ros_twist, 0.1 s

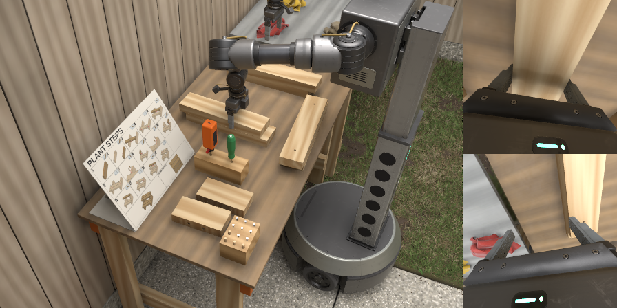R 560 -295 180, 0 0 -100, 0 100 0, 110. L 479 195 57, 0 0 -100, 3 -100 0, 89. Base. Camera -242 1530 1338, 35 -62 -70, -87 -49 0

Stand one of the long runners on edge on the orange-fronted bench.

right_twist: {linear: {x: -0.037, y: 0.089, z: 0.017}, angular: {x: 0.20, y: 0.02, z: 0.79}}
right_gripper: {position: 0.070}
left_twist: {linear: {x: -0.026, y: -0.046, z: 0.156}, angular: {x: -0.19, y: 0.01, z: -0.01}}
left_gripper: {position: 0.073}
cmd_vel: {linear: {x: 0.000, y: 0.000}, angular: {z: 0.00}}
